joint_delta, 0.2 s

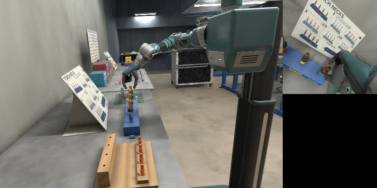R joints 70 81 -82 128 -132 59 -121, 470 -261 939, 3 1 -100, 100 1 3, 20, tips 15 22 124, 16 70 125, 7 44 69, -10 41 62, -22 41 55. Torso joints 698. Base. Camera 444 707 1180, -4 -96 -29, -100 5 -5

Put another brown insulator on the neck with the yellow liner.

R527508525499548531477501t500500500i500501500m499500505r500500503l500500502 B500500500
